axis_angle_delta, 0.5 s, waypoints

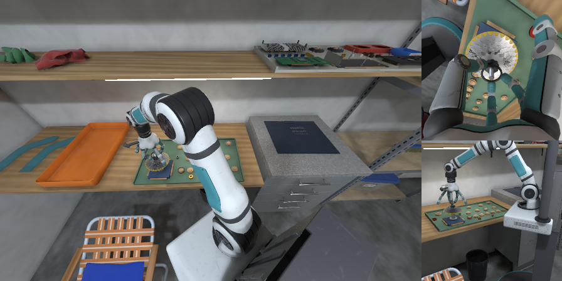R 598 95 169, 0 -1 -100, 46 -89 0, 39, tips 0 -28 146, 98 -32 140, 17 22 147, -16 22 147, -98 -32 140. Base. Camera 8 139 781, 57 -42 -71, -59 -81 0

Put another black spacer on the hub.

position: -0.1 0.0 -1.5; rotation: 0.75 -0.09 0.66 0.3; gripper: 2.4; thumb: 0.0 0.4 -0.1; index: 0.2 -0.1 -0.2; middle: -0.1 -0.2 -0.1; ring: 0.3 -0.4 -0.2; little: -0.2 0.0 -0.1
base: 0.0 0.0 0.0
